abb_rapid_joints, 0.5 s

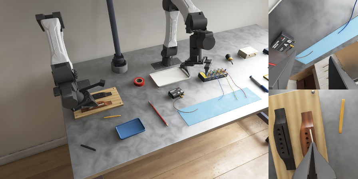R joints -2 -6 136 51 71 85, 271 -210 35, -1 33 -94, 100 4 0, 2. L joints 7 -10 115 53 91 -42, 349 299 124, 38 -3 -93, 69 67 27, 75. Camera 903 -265 699, -68 27 -68, 38 93 0
T_ROB_R: MoveAbsJ [-2.2,-6.1,136.4,51.3,70.6,85.4], vmax, fine, tool0;
T_ROB_R: g_MoveTo 2.0;
T_ROB_L: MoveAbsJ [6.6,-10.4,114.8,53.3,91.0,-41.9], vmax, fine, tool0;
T_ROB_L: g_MoveTo 75.0;

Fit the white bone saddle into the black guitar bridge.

T_ROB_R: MoveAbsJ [-2.2,-7.7,134.1,55.3,70.6,85.7], vmax, fine, tool0;
T_ROB_R: g_MoveTo 0.0;
